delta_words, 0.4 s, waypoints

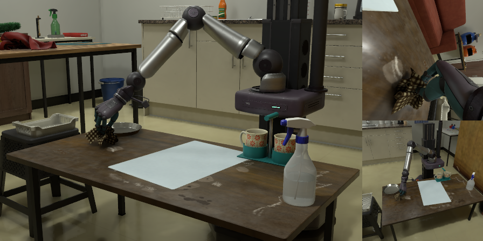R -311 429 1698, -37 89 26, -58 -1 -81, 3, tips 16 27 124, 24 45 124, 6 45 124, -10 43 56, -22 42 51. Base. Camera 916, 0 22 97, 100 0 0

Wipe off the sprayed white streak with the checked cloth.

R right 1 tipaway 0 close 3t502533487i494486493m498487491r500500501l500500501 B500500500
